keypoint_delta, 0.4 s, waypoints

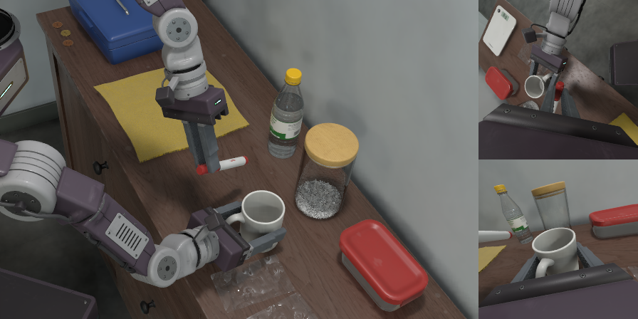R 116 1021 790, 72 31 62, 65 1 -76, 77. L 6 909 826, 24 92 -30, -78 37 51, 16. Camera 1873, 5 73 68, 100 -7 0

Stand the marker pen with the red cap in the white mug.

R500500500507501492494500507 L559455499504462419486476453
